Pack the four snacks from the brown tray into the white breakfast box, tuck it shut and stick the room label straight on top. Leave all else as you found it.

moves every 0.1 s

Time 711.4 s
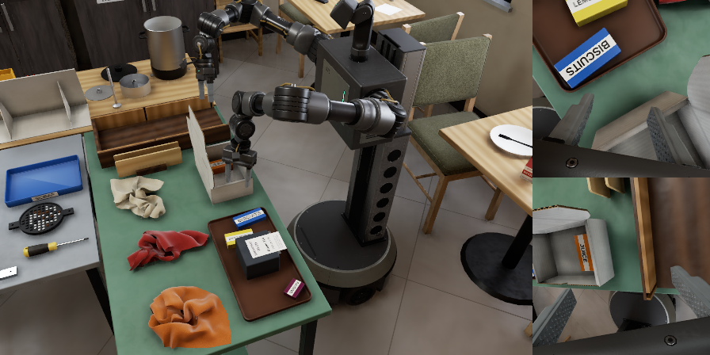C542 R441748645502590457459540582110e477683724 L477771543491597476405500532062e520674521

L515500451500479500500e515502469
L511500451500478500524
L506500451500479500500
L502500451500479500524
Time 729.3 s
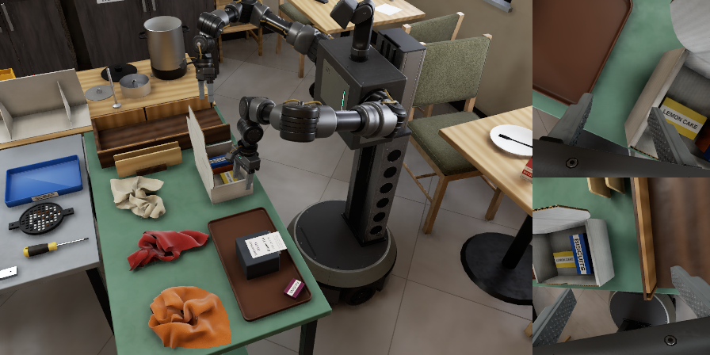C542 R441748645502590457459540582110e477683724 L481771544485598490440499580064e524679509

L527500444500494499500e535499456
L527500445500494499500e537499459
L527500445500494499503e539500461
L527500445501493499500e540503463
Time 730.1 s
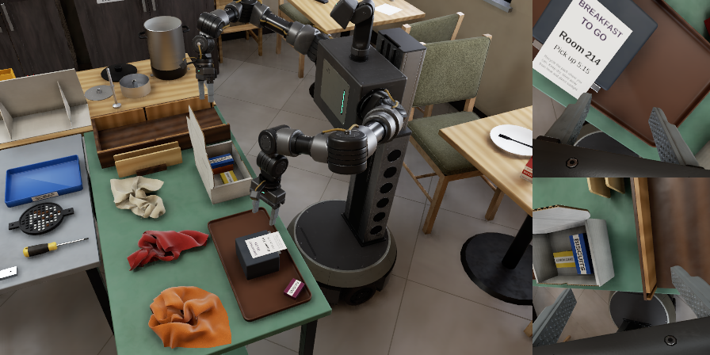C542 R441748645502590457459540582110e477683724 L501771502488599489428499569067e554682480

L526500445500493499500
L527500444500493499500e543506480
L527500446500493500500e541506484
L527499445500493500500e540507486
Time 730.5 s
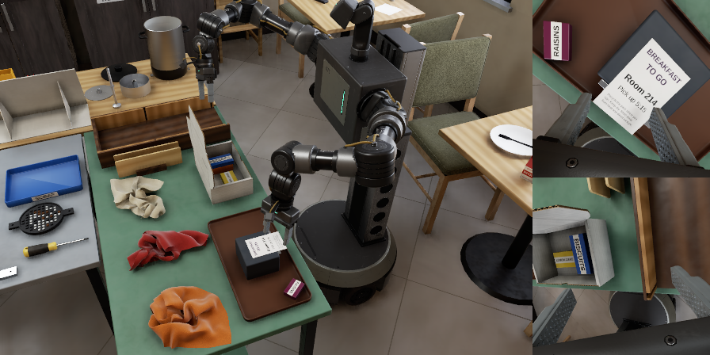C542 R441748645502590457459540582110e477683724 L511771481490599489422499562067e570684471

L527500446500494499500e536509488
L527500445500494499500
L526500446500494499500
L522500456500494500500
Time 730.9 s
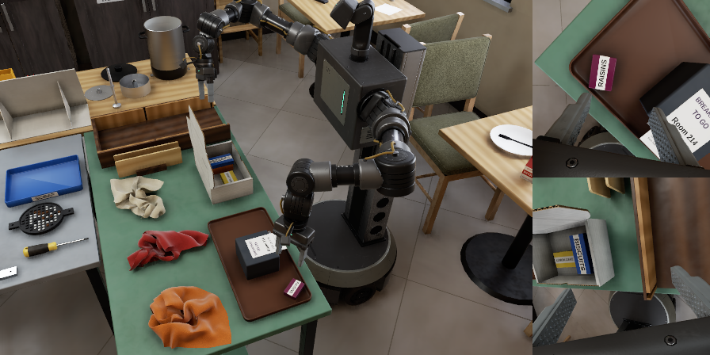C542 R441748645502590457459540582110e477683724 L520771461492599489417500556067e583688467

L517500466
L509500482499498500500
hold
hold
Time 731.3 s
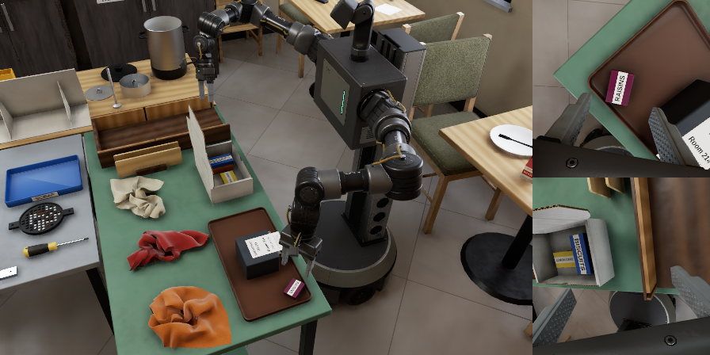C542 R441748645502590457459540582110e477683724 L524771454492599488416500554067e588690466

hold
hold
L499511499500499500495
L499524498500499500493
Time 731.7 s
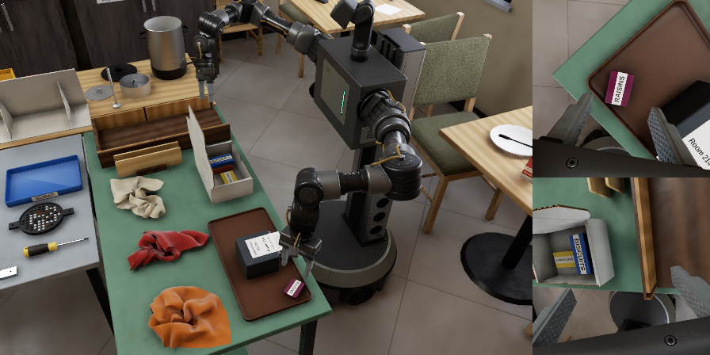C542 R441748645502590457459540582110e477683724 L523773454492599488415500553060e587690466

L499542497
L499552498
L500551499e491525498
L500541500e494526498
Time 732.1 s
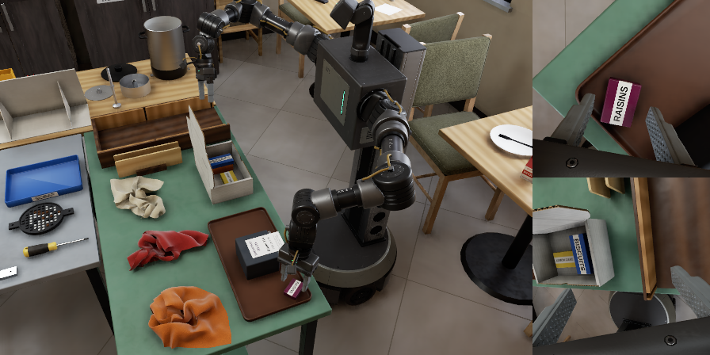C542 R441748645502590457459539582110e477683724 L523791453493599488415500553060e584698465

L500527500e499521498
L501517500
L500508500
hold
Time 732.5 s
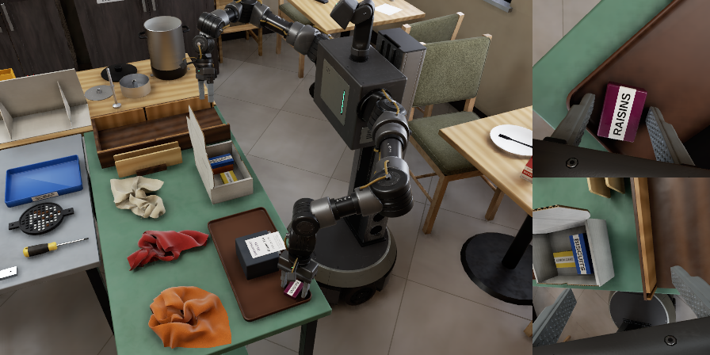C542 R441748645502590457459539582110e477683724 L523797453493599488415500553060e584704465

hold
L500500500500500500474
hold
hold
hold
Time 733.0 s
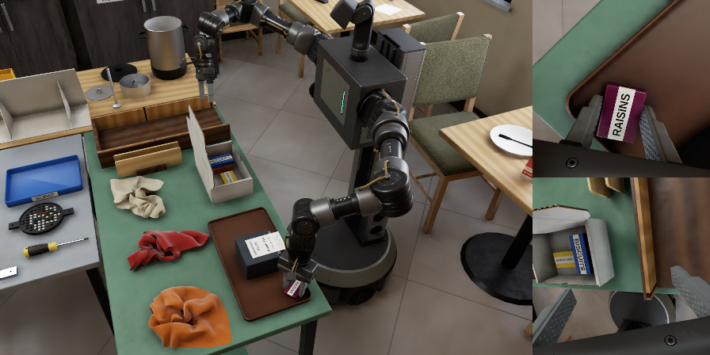C542 R441748645502590457459540582110e477683724 L523797453493599488415500553042e584704465

hold
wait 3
L500488500
L500474500
L500456501
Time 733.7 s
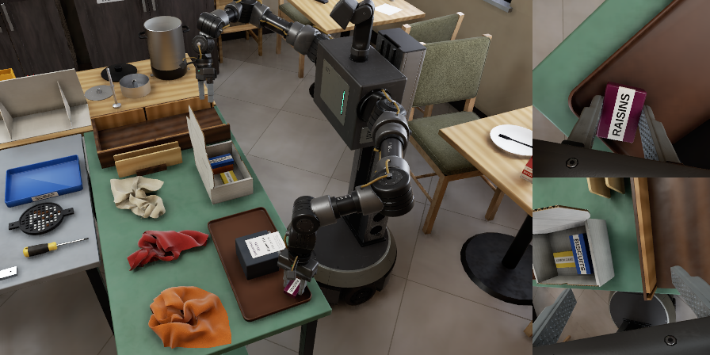C542 R441748645502590457459539582110e477683724 L523794453492599488415500553041e585702465

L500445503
L494445515500504500500e499471504
L486453528500508499500e491469506
L479471544500510499500e479474508
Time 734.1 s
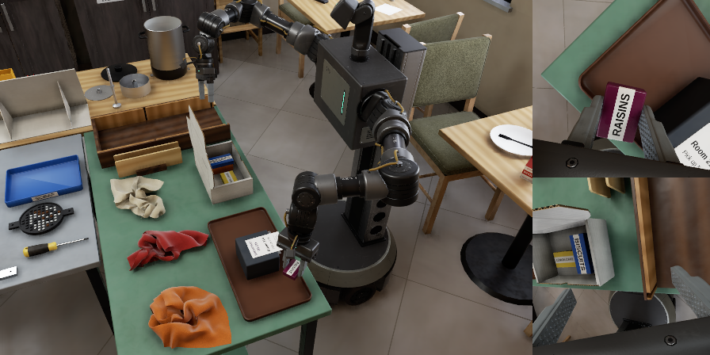C542 R441747645502590457459539582110e477683724 L521774458491599488417500557041e586693466

L475486553501509499500e472481509
L473497558501508499500e466483511
L473500558501508500500e462483514
L473500559500508500500e460485516
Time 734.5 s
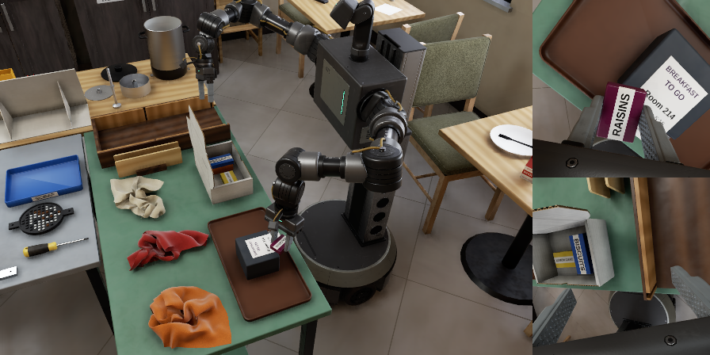C542 R441748645502590457459539582110e477683724 L512771478491599489424500565041e573686470

L473499559500508500500e459487518
L472499559500508500500
L472500560501509500500
L473501558501509500500
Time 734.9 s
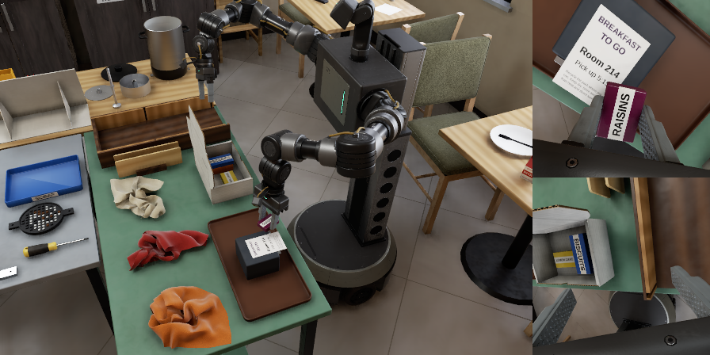C542 R441748645502590457459539582110e477683724 L501771501490599490432501573041e557682478

L473500559501508500500
L473500558500508500500e456493533
L473499559500508501500e456493537
L473500559500509501500e458494540
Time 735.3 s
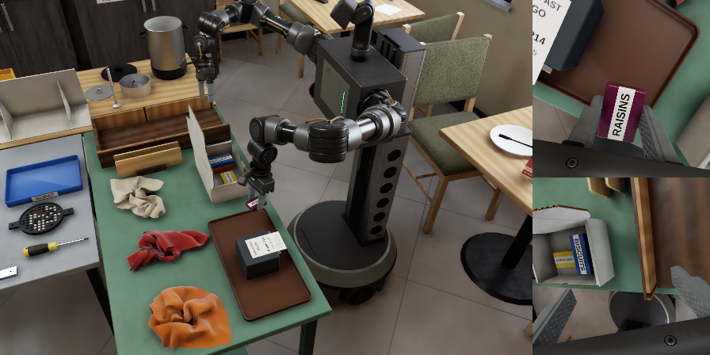C542 R441748645502590457459539582110e477683724 L491771523489599491440501580041e540680490

L473500558501508500500
L473500558501508500500
L473499558500508500500
L473499559500508501500
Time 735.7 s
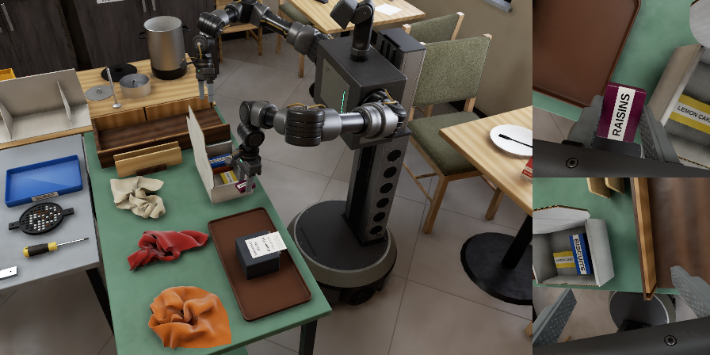C542 R441748645502590457459539582110e477683724 L481771545488599493449500586041e526679507

L473499558500508500500
L473500559500508500500e473501552
L474500557500508500500e476501554
L478500548500507501500e482501546
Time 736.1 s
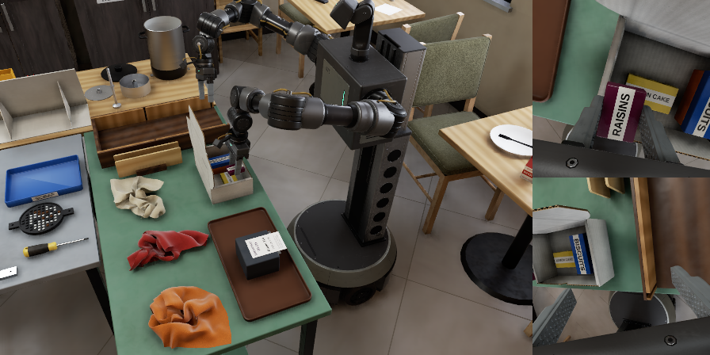C542 R441748645502590457459539582110e477683724 L471771567488599494458501591041e515680527

L483499536501505501500e488502533
L491500520501503501500
hold
hold
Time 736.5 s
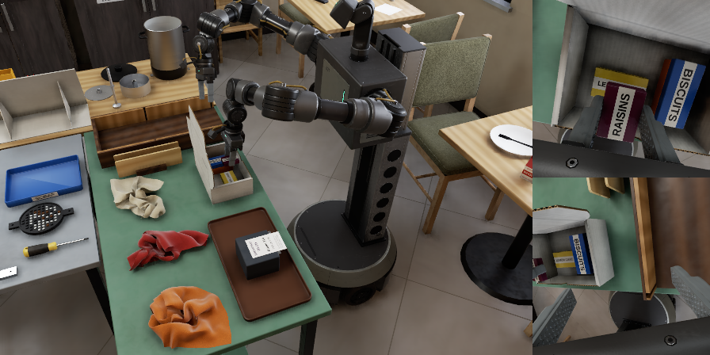C542 R441748645502590457459540582110e477683724 L467771577487599495463500593041e512681536

hold
hold
L500510500
L499522499500501500500
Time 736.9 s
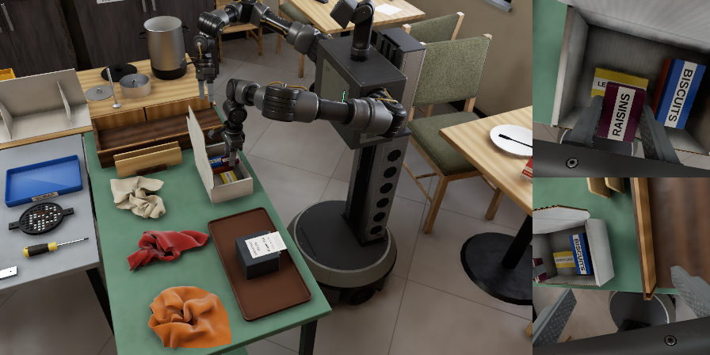C542 R441748645502590457459540582110e477683724 L467772577487599495463500593041e512681535

L499538499
L499546499500501500500
L501542500
L500530500
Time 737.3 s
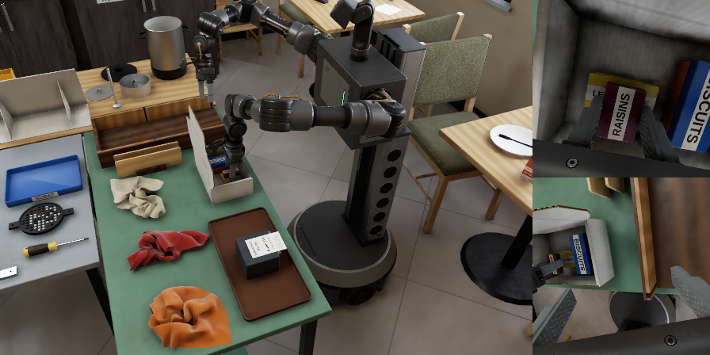C542 R441748645502590457459540582110e477683724 L467787577487599495464500593041e509692536

L500517500
L501510500500500500515
L501505500
hold
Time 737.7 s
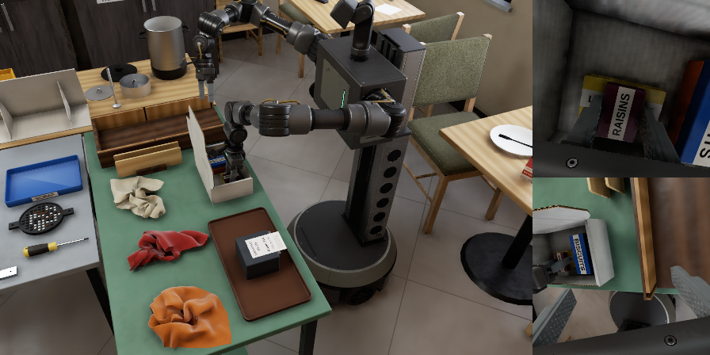C542 R441748645502590457459540582110e477683724 L467792577487599495464500593049e508696536

hold
hold
hold
R498498499500496501494 L501488500
R497497498500492503481 L501476500
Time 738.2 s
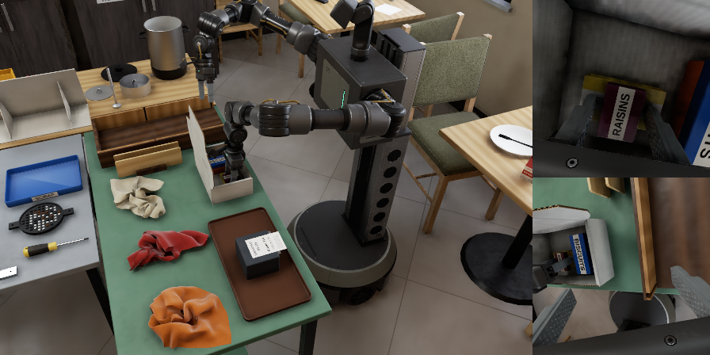C542 R440748645502590457457539581110e477683724 L467791577487599495464500593056e508695536

R494494496500487505500 L502459500
R493493495499483506473 L503452499500501500497e509464498
R492492495499481507500 L504453497500507500500
R492493495499480507488 L505462493500513500500
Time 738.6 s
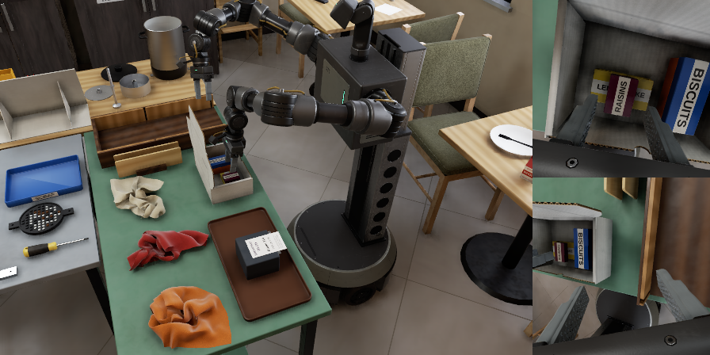C542 R438745643504590457439536571079e476681720 L468775576487599496466500594053e512683534

R492493495499480507500 L505471489500518500497
R491492494499480507488 L505476486500520500494
R491492494499480507500 L505478485500521500500
R492493495500481507487 L505478486500521500497
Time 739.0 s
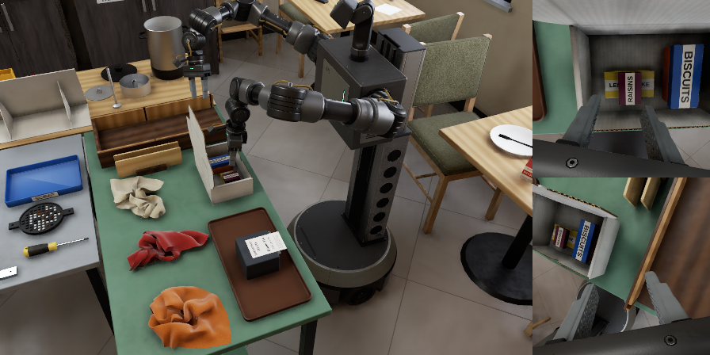C542 R435742641507590458420530551055e475678715 L470765572486599499491500600047e516675528

R492493494500481507500 L505477487500521501500
R492494493499481507489 L505478486500521501497
R491494491499480507500 L506478486500521500500
R492496489499480507500 L506478486500521500496
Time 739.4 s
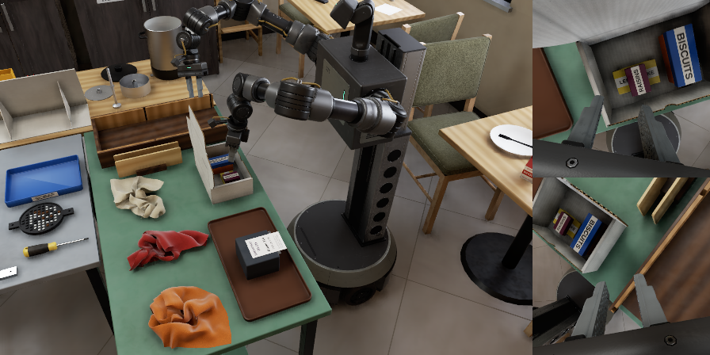C542 R431740639510591459407523529030e474674708 L472756567485599503519500598041e522669521

R492496487499480507500 L505477486501521500500
R492498485499481507500 L505477486501521500497
R492499483500481507500 L505478486500521500500
R493500481500480507500 L505479486500520500497e516484491
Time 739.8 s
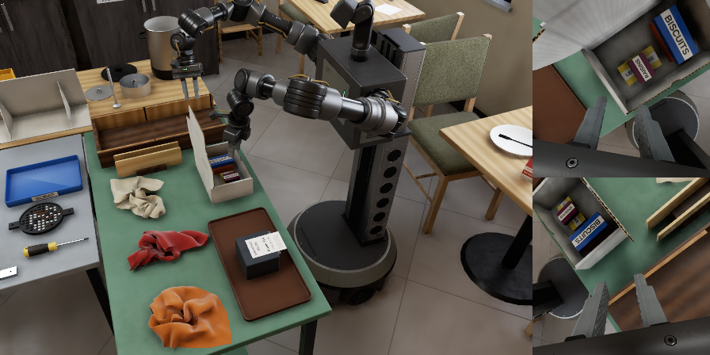C542 R428739634512591461401514504030e473671699 L473748561486599508545499589034e528664516

R493500480499480507500 L502480485500521501500
R492501480499481507500 L498481483500521501500
R492501479499481508500 L493485481500521500500
R493501479499481507500 L487488478500521500500
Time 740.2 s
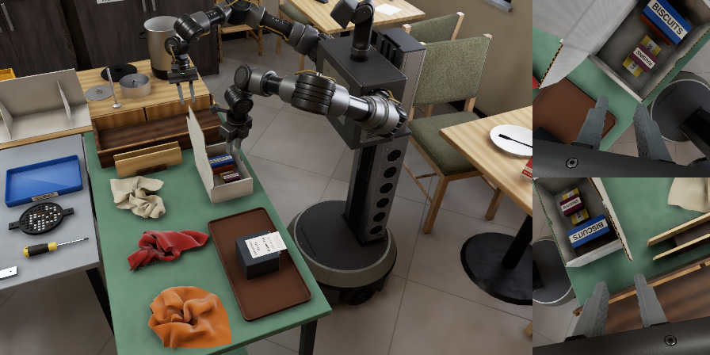C542 R425739626513592464403505478030e472670687 L473741555488599511568500574031e533659513

R494501484499485505500 L480493475500520500500
R496501490500491503500 L475495474500521501500
R498501496500496502500 L471497473500521501500
L470498473500521501500
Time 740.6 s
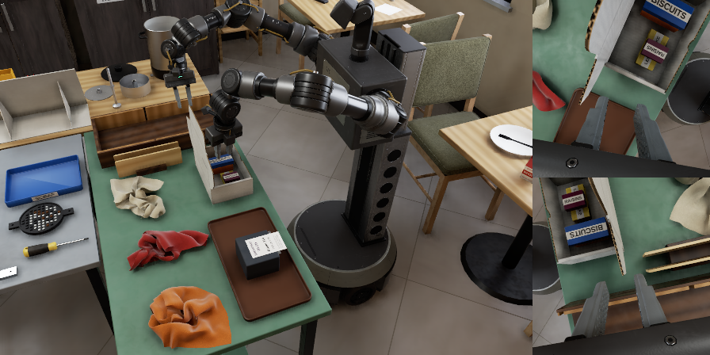C542 R424740621514593465407500464030e472669680 L464739545491599515585500553031e531659516

L474499477500517500500
L480500482500513500500
L489500490499507501500
hold
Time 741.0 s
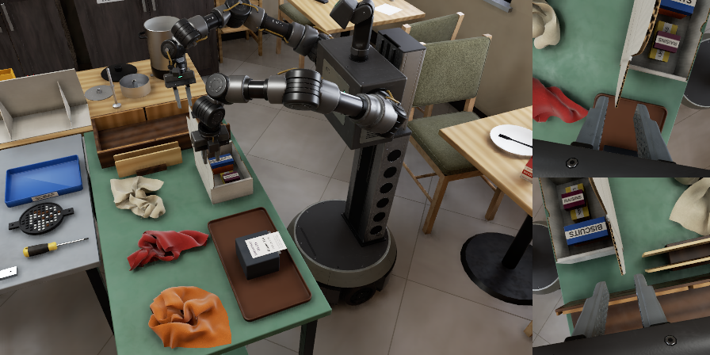C542 R423740621513593465407500464030e472669680 L456739538494598516593499536031e526661522

R501499500
L501499500500500500500
hold
hold
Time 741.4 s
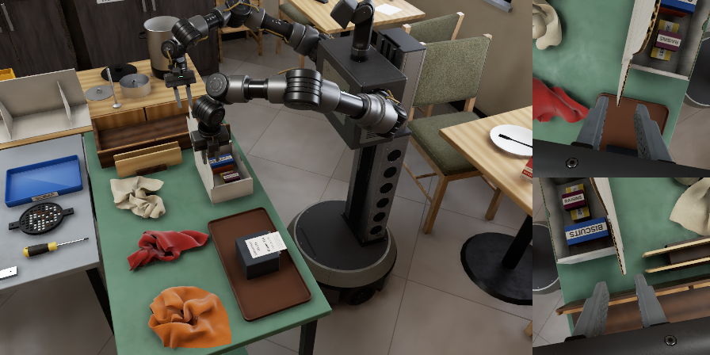C542 R424740621513593465407500464030e472669680 L456738538494599516593500536031e526661522

hold
R501508496 L500509502500499500500
R503518493 L500519504
R504528489500499500500 L500530505500499500500
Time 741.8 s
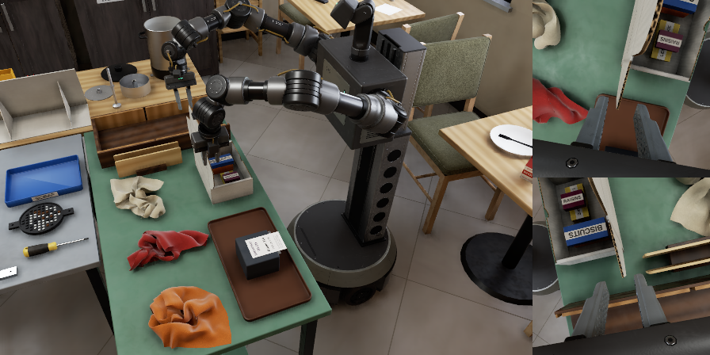C542 R424743620513593465407500464030e471671680 L456741539494599516593500537031e525663521

R503529489 L499532505
R503524490 L499526505
R503515494 L500517504
R502507497 L500507502
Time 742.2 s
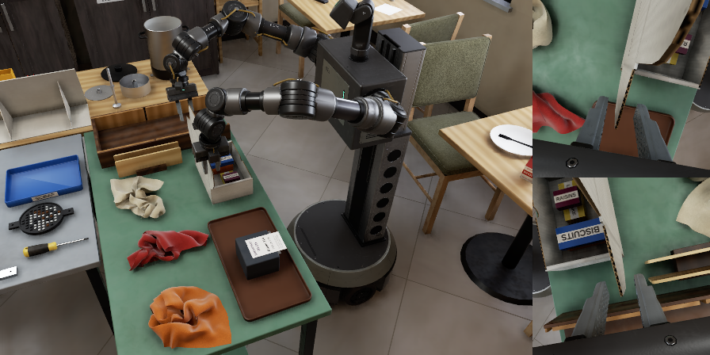C542 R425752616514593465407500463030e469676679 L456751540494599516593500537031e523668519

hold
hold
R500500500500500500470 L500500500500500500469
hold
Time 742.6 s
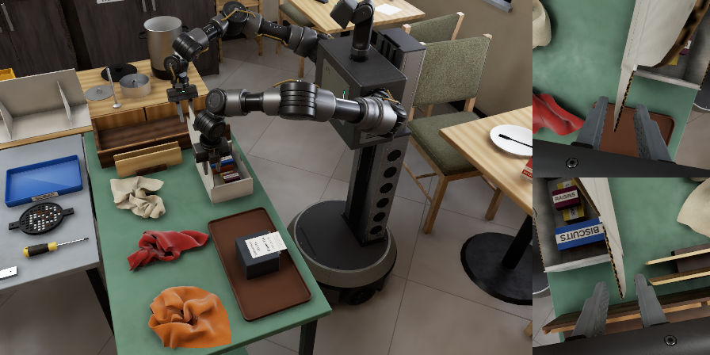C542 R425752616514593465407500463028e469677679 L456752541494599516593500537031e523669519

hold
hold
hold
hold
R501500500 L501500500500499500500
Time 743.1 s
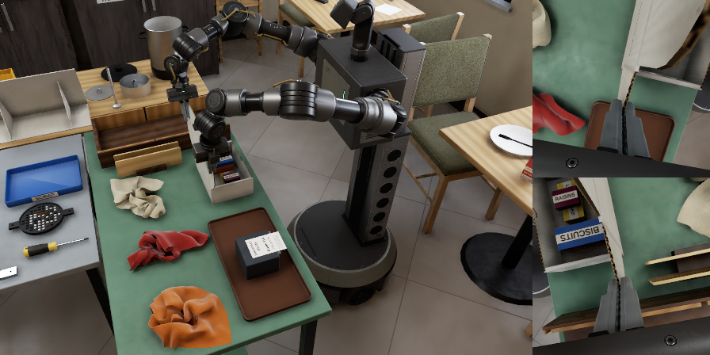C542 R425752616514593465407500463002e469677679 L456752541494599516593500537002e523669519

R502500501500504500500 L502500501500496500500
R504500501500508500500 L503500501500491500500
R507500502500514500500 L505500503500486500500
R510500503500519500500 L507500504500481500500
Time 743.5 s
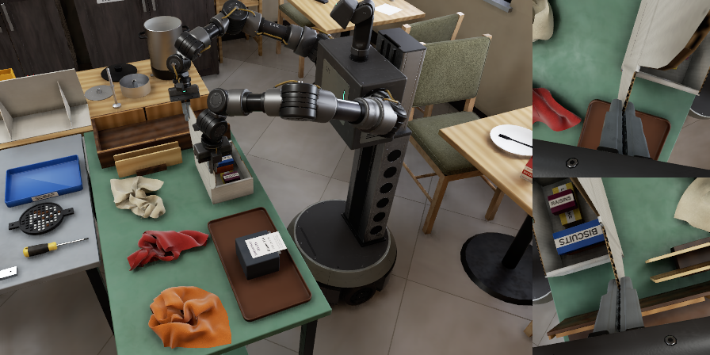C542 R426752617510593464404499472002e469677683 L457752541492599515589500546002e524669517

R511500502500521499500 L507500505501479500500
R512500501500522499500 L507500505501478500500
R511500500500522499500 L506500506501478500500
R512500500500522499500 L506500506501478500500
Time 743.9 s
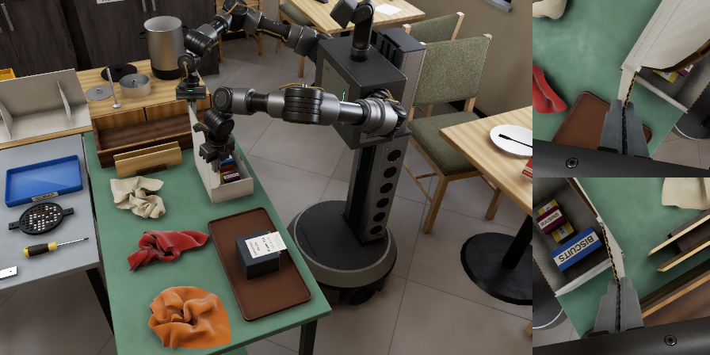C542 R430752617499593463400499500002e469678693 L459752543488598512573501569002e526669513

R512500499500522499500 L506500507501478500500
R512500498500522499500 L505500507501477500500
R511500497500521499500 L505500508501478500500
R511500497500521499500 L504500508501478499500
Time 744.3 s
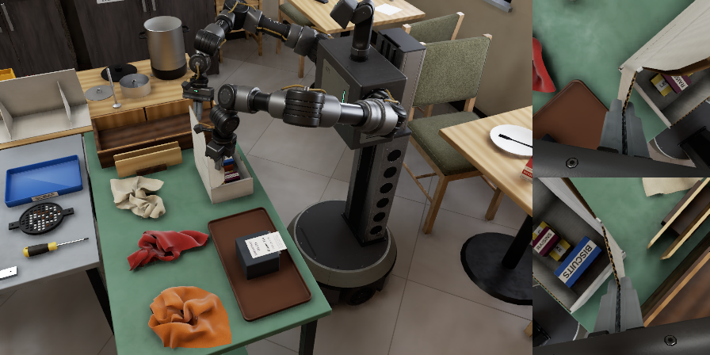C542 R435752617489593464404499528002e469679697 L461752545485598508550500587002e527670512

R511500496500522499500e501496497 L503500508500478500500
R511500495500522500500e501494493 L503500508500478500500
R510500494500522500500e501494489 L503500509500478500500
R510500494500521499500e500495486 L502500509501478499500
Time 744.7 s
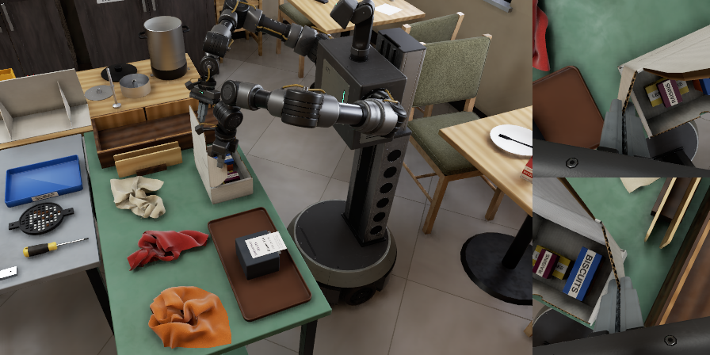C542 R438753615479593469416499555002e470677695 L462752548482598504523500597002e526670513

R509500493500521499500 L501500509501478499500
R509500492500522499500 L501500509500478499500
R508500492500522500500 L501500509500479500500
R508501492499521501500 L501500509500479501500e496493514
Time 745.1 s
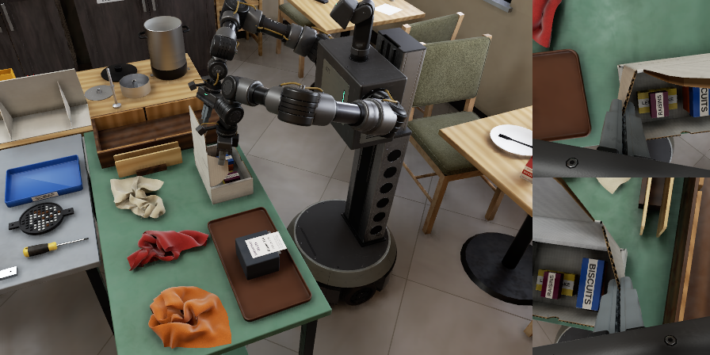C542 R442752612471593476436500577002e470675688 L463752552482598499494500600002e523671517

R509501492499521501500 L501501509500479502500e497492514
R509502492498521502500 L501501510499479503500
R510503492497520504500 L503502510499480505500
R511505494496517507500e505491478 L505504510498482508500e499495507
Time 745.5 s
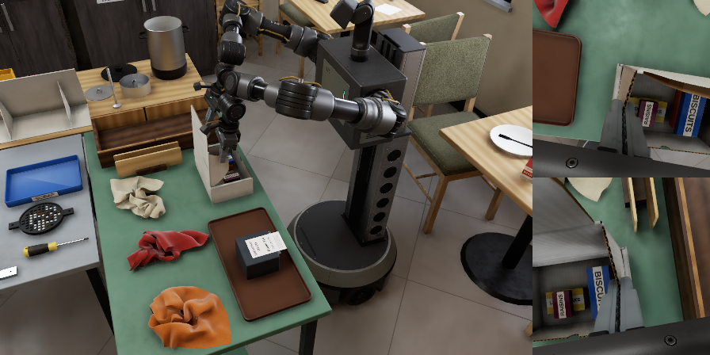C542 R445753609462591483459500591002e470674679 L463753555480598492467500594002e522669522

R514509499494511512500e506488481 L510507509496488513500e503490505
R516513503493505516500e505491483 L515510509494494517500e503490504
R517515506492500519500e506493479 L518512508492500519500
R516517508493498519500e506497470 L517514506491502519500
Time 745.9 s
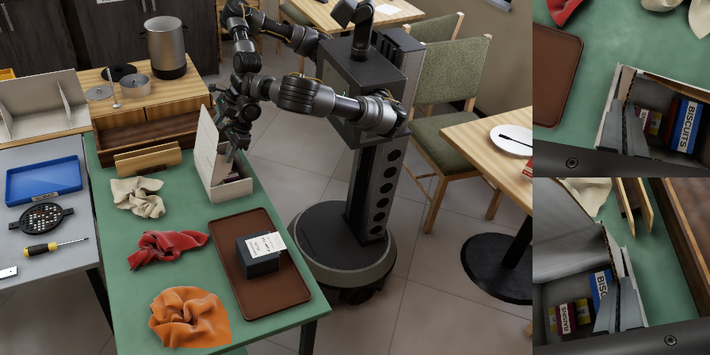C542 R450757610443579480468502595002e472670672 L468756558461590483457498590002e523666523

R515518508494497520500e507501456 L516516505491503518500
R513519508495496519500e514503437 L515516505491504517500e488500531
R511516506496497516500e523502427 L512514504492504514500e488496539
R508512505497497512500e529502426 L509510503494503511500e491497538
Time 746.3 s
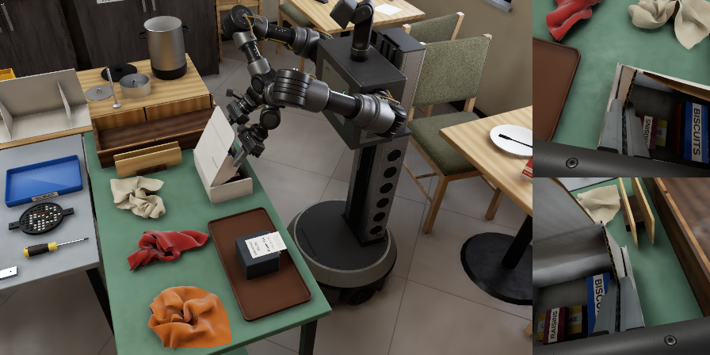C542 R454763613426560471464501593002e477671651 L473762560439576476462499592002e519666534

R505507502499499506500e521502453 L505505501497501505500e494500521
L502502501
hold
hold
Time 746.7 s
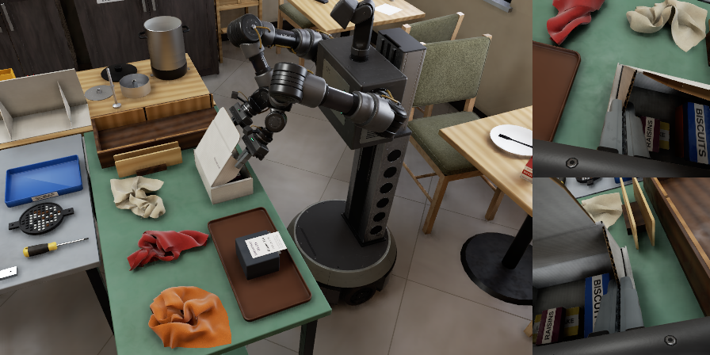C542 R456765613423556469463500593002e482671639 L475763560436572474463500593002e517666540

L500500501500500500513
hold
hold
hold
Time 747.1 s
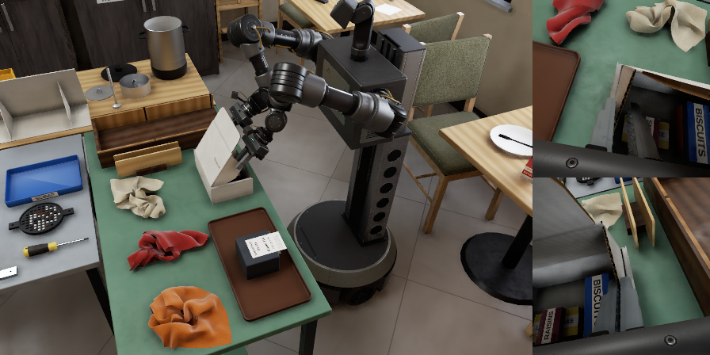C542 R456765613423556469463500593002e482671639 L475763560435572474463500593015e517666540

L500499500
L504495501
L509490502
L516485498
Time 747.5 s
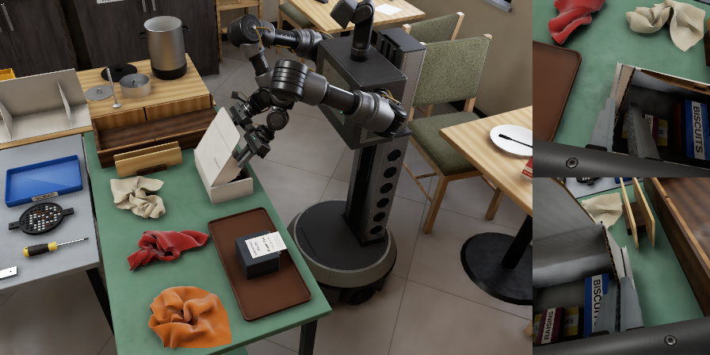C542 R456765613423556469463500593002e482671639 L477761561435572474463500593015e518664541

L520483490500501500504e515477496
L518483479499504499500e520478478
L512484474498508498512e524484458
L504481477498513497500e529491442
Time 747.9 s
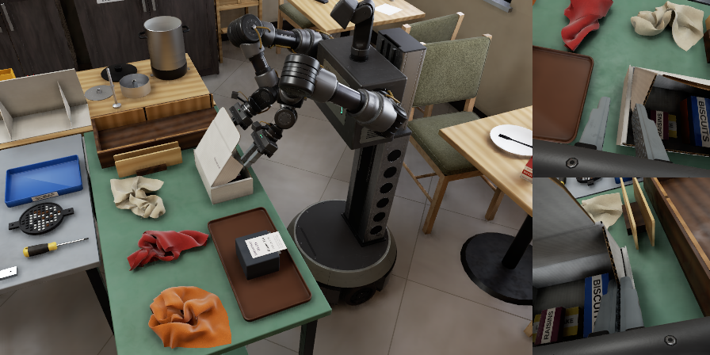C542 R456765613423556469463500593002e482672639 L483754554435572477469502595027e524657534

L497477485497517496508
L494473490497520496500
L493473493496520496508
L493473492497521496500
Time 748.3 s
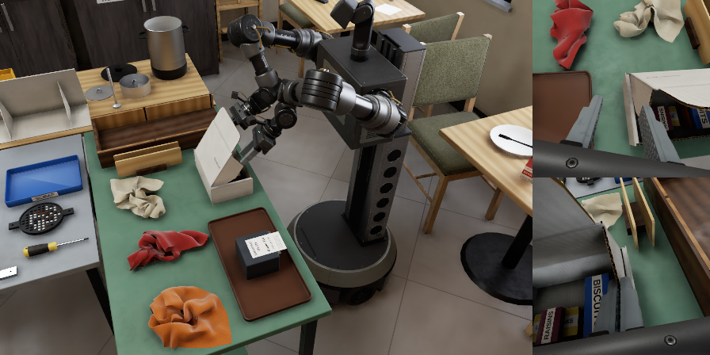C542 R456765613423556469463500593002e482671639 L481744550435575491494507600043e537656511

L493473492496521496508
L493473492497521496500
L493473494496521496508
L492476498497521496500e523502481
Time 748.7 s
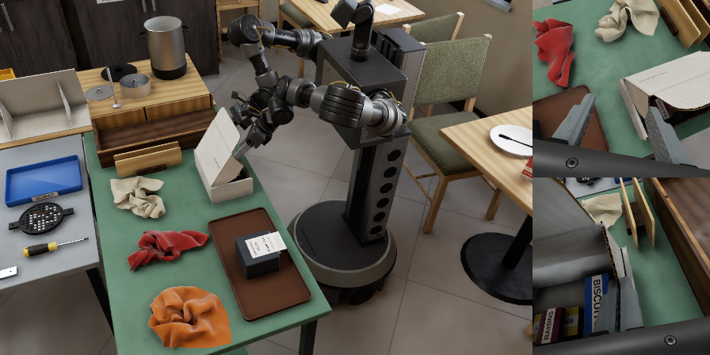C542 R456765613423556469463500593002e482671639 L478734547438578504521511597059e550658496

L490478503497521496500
L488482511497520497500
L485486518496520497500
L484492527496520496500
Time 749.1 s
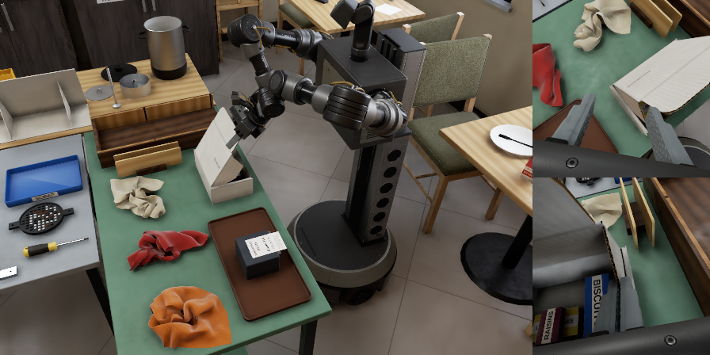C542 R456765613423556469463500593002e482671639 L473728551445582516547514587059e552657494

L481494534496521496500
L480496538497521496500
L480498540497520496500e473496530
L480498541497520496500
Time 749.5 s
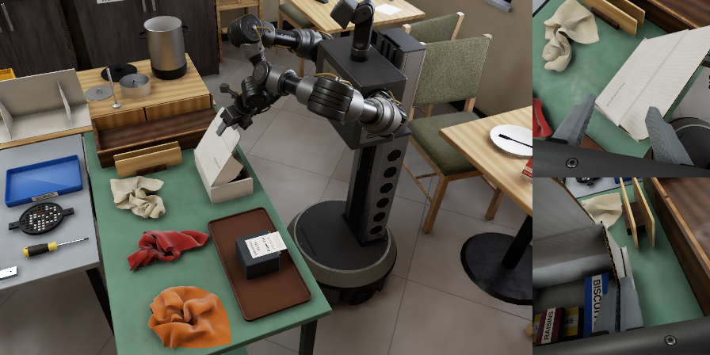C542 R456765613423556469463500593002e482671639 L466727566456586526569514571059e543657503

L480498540496520496500
L480498540496520496500
L480499540497519497500
L480505541498516497500
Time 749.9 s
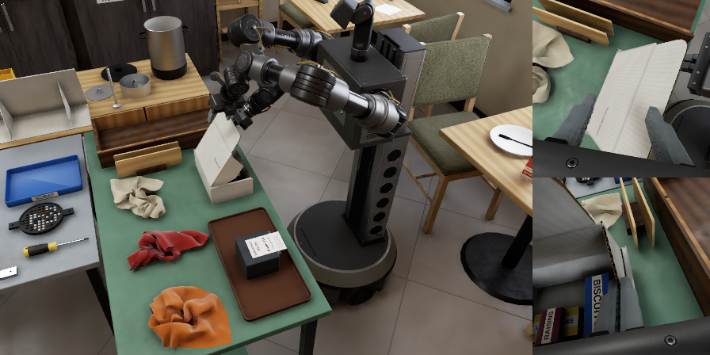C542 R456765613423556469463500593002e482671639 L459726581468589532586513550059e533656518

L480512541498512498500
L482517536
L487517528
L496514517
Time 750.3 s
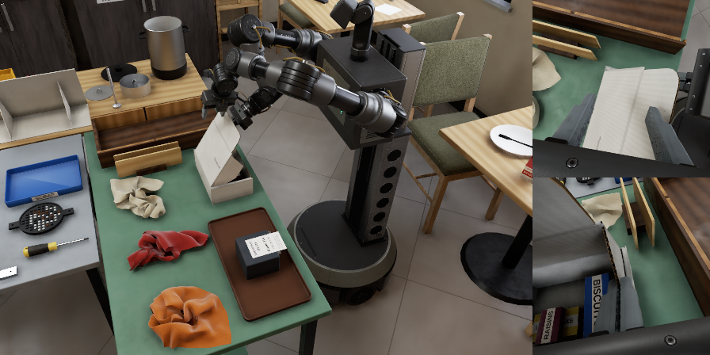C542 R456765613423556469463500593002e482671639 L453732594472590533590512542059e524660531

L506511509500500501500
L514511505499498504500
L518514505498497506500
L518518506497496508500
